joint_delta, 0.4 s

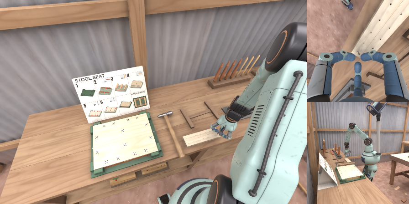R joints 44 39 122 13 17 -57, 279 -286 834, -1 0 -100, 100 2 -1, 16, tips 0 -16 133, 14 8 133, -14 8 133. Torso joints 308. Base. Head -16 51. Camera 43 188 1555, 61 -18 -78, -28 -96 0

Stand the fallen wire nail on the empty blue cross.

R497523497517480486500t500500500i500500500m500500500 B500500500
